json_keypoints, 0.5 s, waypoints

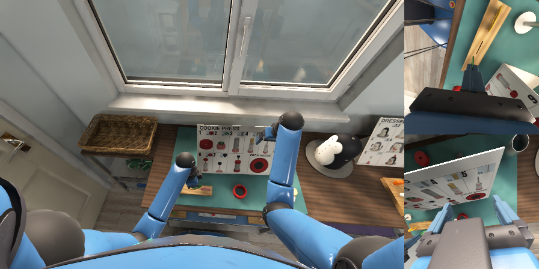R 554 -277 276, 26 0 -97, 0 -100 0, 94. L 378 58 125, -6 -15 -99, 97 21 -9, 1. Base. Camera 103 5 932, 58 4 -81, 7 -100 0
{"right": {"points": [523.1, -276.5, 392.1, 554.2, -219.8, 276.0, 554.2, -333.8, 276.3]}, "left": {"points": [384.3, 76.1, 243.8, 387.7, 60.6, 124.4, 367.4, 56.3, 126.2]}, "base": [0.0, 0.0, 0.000]}

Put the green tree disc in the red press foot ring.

{"right": {"points": [523.1, -276.6, 392.0, 554.2, -219.9, 275.9, 554.2, -333.9, 276.3]}, "left": {"points": [401.8, 4.7, 238.7, 386.3, -51.3, 133.2, 372.6, -62.4, 143.0]}, "base": [-0.1, 0.1, 0.000]}
